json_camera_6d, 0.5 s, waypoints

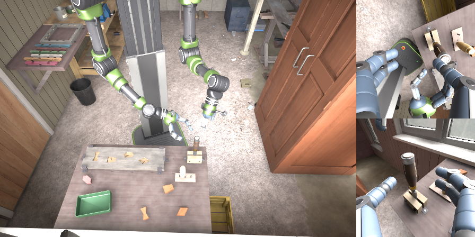R 38 80 1116, 68 71 -19, -70 55 -45, 67, tips 0 -43 145, 12 42 147, -12 42 147. L 153 21 1066, 2 58 81, -49 72 -50, 59, tips 0 39 145, 12 -38 146, -12 -38 146. Base. Camera 1150, 0 -62 -78
{"right": {"position": [0.038, 0.080, 1.116], "rotation": [0.217, -0.436, -0.873, -0.704, 0.549, -0.450], "gripper": 0.067, "thumb": [0.000, -0.043, 0.145], "index": [0.012, 0.042, 0.147], "middle": [-0.012, 0.042, 0.147]}, "left": {"position": [0.153, 0.021, 1.066], "rotation": [0.873, 0.385, -0.301, -0.488, 0.715, -0.501], "gripper": 0.059, "thumb": [0.000, 0.039, 0.145], "index": [0.012, -0.038, 0.146], "middle": [-0.012, -0.038, 0.146]}, "base": [0.000, 0.000, 0.000]}

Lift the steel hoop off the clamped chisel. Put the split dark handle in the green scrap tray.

{"right": {"position": [0.043, 0.076, 1.125], "rotation": [0.178, -0.450, -0.875, -0.728, 0.538, -0.424], "gripper": 0.068, "thumb": [0.000, -0.043, 0.145], "index": [0.012, 0.042, 0.147], "middle": [-0.012, 0.042, 0.147]}, "left": {"position": [0.095, 0.070, 1.030], "rotation": [0.873, 0.384, -0.302, -0.488, 0.707, -0.512], "gripper": 0.060, "thumb": [0.000, 0.040, 0.145], "index": [0.012, -0.038, 0.147], "middle": [-0.012, -0.038, 0.147]}, "base": [0.000, 0.000, 0.000]}
